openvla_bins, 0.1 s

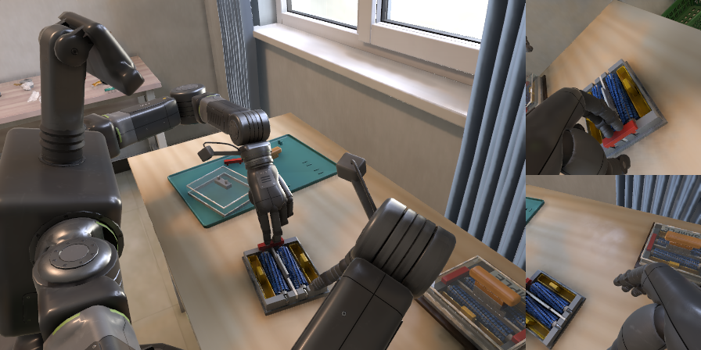R 123 142 578, -44 51 74, 83 -10 56, 96, tips 15 -12 123, 21 106 124, 4 106 125, -13 107 122, -28 104 102. L 9 119 851, 10 85 52, -31 -47 83, 29, tips 15 -26 125, 24 -70 127, 6 -69 126, -10 -40 66, -22 -40 59. Base. Camera 600, -9 -84 -53

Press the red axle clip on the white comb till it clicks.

128 128 128 128 128 128 255 128 128 128 128 128 128 128 128 128 128 128 128 128 128 128 125 113 129 128 130 129 101 128 128 128 128 130 128 128 129 128 128 128 128 128 128 128 128 128 128
